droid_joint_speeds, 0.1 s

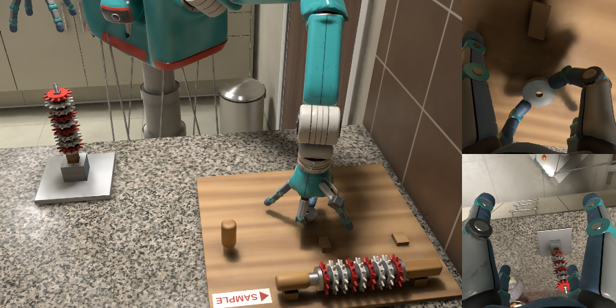R joints 100 13 -52 86 97 -110 5, 349 61 1178, 0 0 -100, 0 100 0, 126, tips 0 -73 123, 72 0 123, 0 72 123, -72 0 123. L joints 42 112 -95 82 -52 47 -17, 200 734 911, -1 0 -100, 94 34 -1, 34, tips 0 24 111, 84 0 118, 0 -23 111, -84 0 118. Torso joints 499. Base. Camera 801 1115 1568, -57 -57 -59, -70 71 0

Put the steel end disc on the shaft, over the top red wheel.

[0.01, -0.02, -0.01, -0.03, -0.01, 0.00, -0.01, 0.00, 0.000, 0.000, 0.000, 0.000, 0.000, 0.000, 0.000, 0.000, 0.000, 0.000, 0.000, 0.000, 0.22, 0.20, 0.46, 0.31, -0.44, 0.50, 0.50, 0.85, 0.000, 0.000, 0.000, 0.000, 0.000, 0.000, 0.000, 0.000, 0.000, 0.000, 0.000, 0.000, 0.000, 0.000, 0.000, 0.00]
